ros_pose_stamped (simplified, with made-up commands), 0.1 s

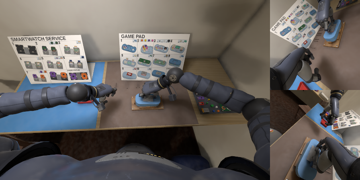R 435 -49 62, 0 0 -100, -4 100 0, 9, tips 18 30 107, 18 62 108, 7 45 63, -10 43 55, -22 42 51. L 398 168 89, 0 0 -100, -83 56 0, 20, tips 17 -23 107, 17 -72 108, 6 -43 74, -10 -40 66, -21 -40 59. Base. Head 4 58. Camera 119 5 651, 53 4 -85, 7 -100 0
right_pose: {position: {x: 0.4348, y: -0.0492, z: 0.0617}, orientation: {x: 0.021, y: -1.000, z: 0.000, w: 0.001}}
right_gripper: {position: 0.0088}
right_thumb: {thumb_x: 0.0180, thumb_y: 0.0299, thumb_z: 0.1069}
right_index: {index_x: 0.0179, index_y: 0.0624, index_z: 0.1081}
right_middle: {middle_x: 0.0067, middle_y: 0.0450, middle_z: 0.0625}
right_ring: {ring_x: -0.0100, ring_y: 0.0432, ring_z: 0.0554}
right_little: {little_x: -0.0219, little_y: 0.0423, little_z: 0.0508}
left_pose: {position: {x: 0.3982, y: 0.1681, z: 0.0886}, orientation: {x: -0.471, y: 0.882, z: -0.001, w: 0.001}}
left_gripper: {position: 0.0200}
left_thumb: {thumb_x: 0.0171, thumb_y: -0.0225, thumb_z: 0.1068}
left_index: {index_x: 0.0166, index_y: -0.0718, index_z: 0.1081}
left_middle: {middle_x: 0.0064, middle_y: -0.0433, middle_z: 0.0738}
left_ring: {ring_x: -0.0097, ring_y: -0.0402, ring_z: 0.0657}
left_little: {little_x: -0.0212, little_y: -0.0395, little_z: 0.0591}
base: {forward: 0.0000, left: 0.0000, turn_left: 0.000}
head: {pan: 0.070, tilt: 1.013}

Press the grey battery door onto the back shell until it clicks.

right_pose: {position: {x: 0.4342, y: -0.0490, z: 0.0554}, orientation: {x: 0.030, y: -1.000, z: 0.000, w: 0.001}}
right_gripper: {position: 0.0000}
right_thumb: {thumb_x: 0.0181, thumb_y: 0.0348, thumb_z: 0.1049}
right_index: {index_x: 0.0184, index_y: 0.0585, index_z: 0.1064}
right_middle: {middle_x: 0.0067, middle_y: 0.0445, middle_z: 0.0628}
right_ring: {ring_x: -0.0101, ring_y: 0.0434, ring_z: 0.0552}
right_little: {little_x: -0.0214, little_y: 0.0418, little_z: 0.0511}
left_pose: {position: {x: 0.3983, y: 0.1680, z: 0.0885}, orientation: {x: -0.472, y: 0.882, z: -0.001, w: 0.001}}
left_thumb: {thumb_x: 0.0170, thumb_y: -0.0222, thumb_z: 0.1068}
left_index: {index_x: 0.0167, index_y: -0.0724, index_z: 0.1086}
left_middle: {middle_x: 0.0064, middle_y: -0.0432, middle_z: 0.0736}
left_ring: {ring_x: -0.0097, ring_y: -0.0402, ring_z: 0.0650}
left_little: {little_x: -0.0217, little_y: -0.0396, little_z: 0.0591}
base: {forward: 0.0002, left: 0.0000, turn_left: 0.000}
